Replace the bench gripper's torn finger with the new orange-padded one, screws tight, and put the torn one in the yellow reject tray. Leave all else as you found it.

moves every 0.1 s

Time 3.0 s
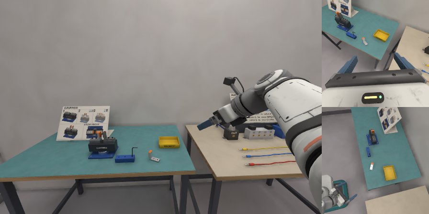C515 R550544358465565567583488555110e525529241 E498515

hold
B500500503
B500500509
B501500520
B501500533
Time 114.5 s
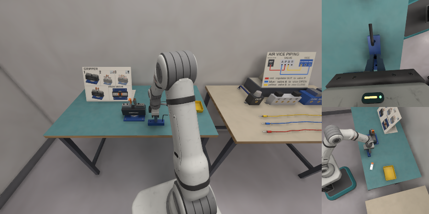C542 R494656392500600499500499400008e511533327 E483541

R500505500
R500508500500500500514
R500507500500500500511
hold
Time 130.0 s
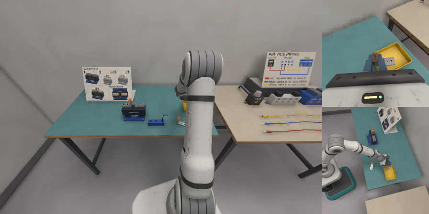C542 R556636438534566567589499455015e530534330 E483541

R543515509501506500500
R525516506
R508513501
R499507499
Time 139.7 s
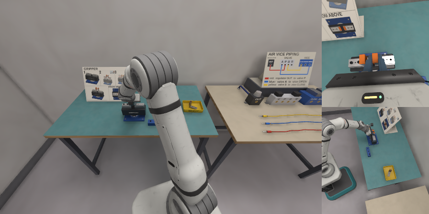C542 R456631417502575566600499499015e497531317 E483541

R500502500499498500500
R500502501499500500500
R501500501500503500500
R500500500500503500500
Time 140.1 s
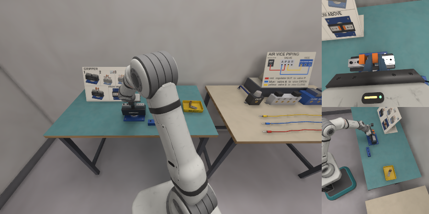C542 R456632417502576565600499498015e497531317 E483541

R500500499
R500500499500499500500
R500500498500497500500
R500501499
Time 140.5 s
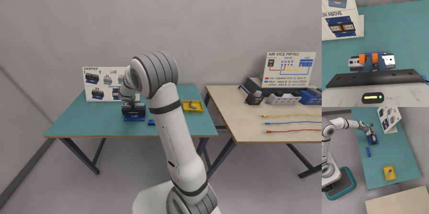C542 R456632417501576565600499500015e497531317 E483541

R500501500500501500500
R500501501
hold
hold
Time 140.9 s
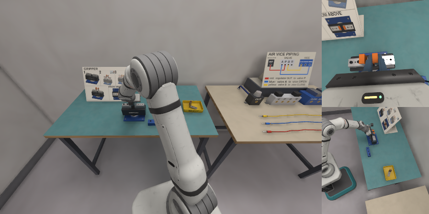C542 R456632417501576565600499499015e497531317 E483541

R500502500500500500515
R500502500500500500507
hold
hold
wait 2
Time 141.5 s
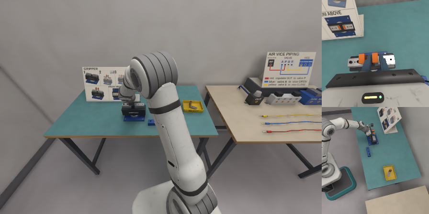C542 R456632417502576565600499499022e497531317 E483541

hold
R500493495
R500486489
R500483485
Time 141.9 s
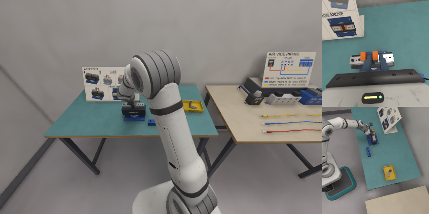C542 R456628414502576565600499499022e498529314 E483541

R501484486
R500485487
R500486487500503502500
R500491492500517515500
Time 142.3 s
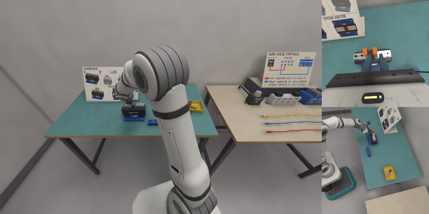C542 R456622409502575566600503494022e501526308 E483541

R500497498499532529500
R500500501499540535500
R501501500499540533500
R507505496496531520500
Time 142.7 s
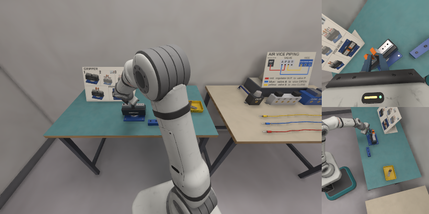C542 R457622408503577564570544444022e501525308 E483541

R514511493492521507500
R517514492490516501500
R517514492489515501500
R516513492489515502500
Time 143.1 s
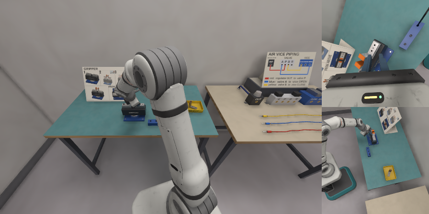C542 R464628405514586550551537422022e500527310 E483541

R516513492489515502500
R516513492490515503500
R515513492490515504500
R515513491490515504500
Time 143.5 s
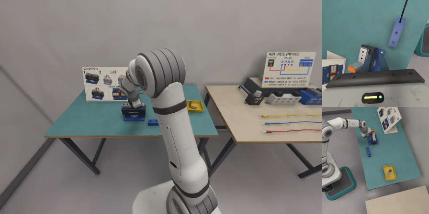C542 R470634401518593532530526408022e500528314 E483541

R515513491490515505500
R515513491491515505500
R515512492492515506500
R513512492492515507500
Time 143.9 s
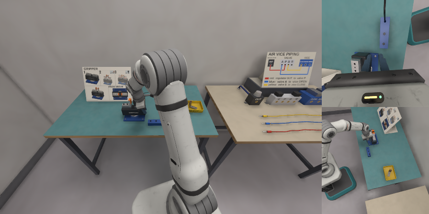C542 R476639397515598516506515401022e502530318 E483541

R513513492492515507500
R513513492492515508500
R513514493493515508500
R513517493494514508500
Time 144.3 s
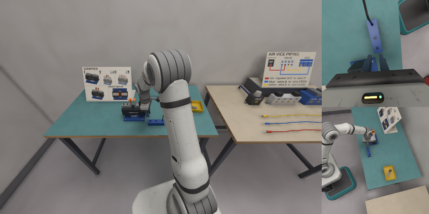C542 R482645394506600503483504402022e506531322 E483541

R511520494495512508500
R506518496497507505500
R502515498
R500508499500501500500
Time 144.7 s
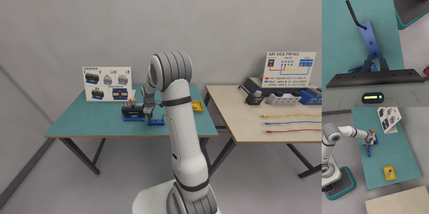C542 R484653392500600499474499403022e508533326 E483541

R500502500
hold
hold
R499507501
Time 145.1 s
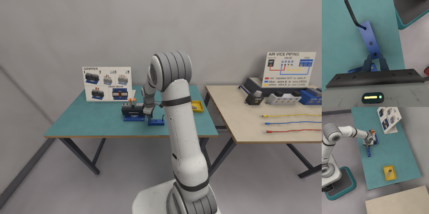C542 R484653392500600499473499404022e507533326 E483541

R499512501
R500512500
R500508500
R500505500
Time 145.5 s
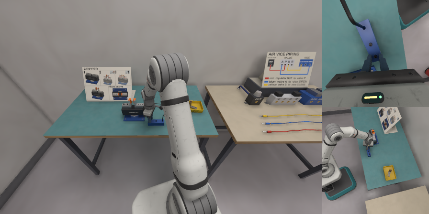C542 R484658392500600499473499404022e506535329 E483541

R500505500
hold
hold
R500500500500500500478
hold
